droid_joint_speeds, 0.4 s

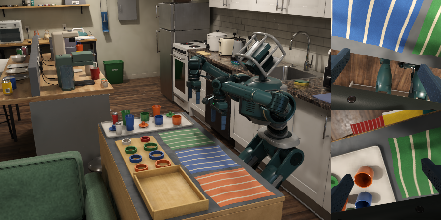R joints 125 38 -98 105 -60 96 -113, 393 -140 183, 0 0 -100, 0 100 0, 110. L joints 124 50 -101 110 -65 97 -121, 398 211 157, 0 0 -100, 0 -100 0, 110. Torso joints 266. Base. Camera 1127 1754 811, -27 -91 -32, -96 29 -2

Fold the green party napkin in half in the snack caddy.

[-0.04, -0.03, -0.06, -0.04, -0.04, -0.07, 0.28, 0.08, -0.05, -0.08, -0.04, -0.06, -0.01, -0.08, 0.33, 0.10, 0.000, 0.000, 0.000, 0.000]
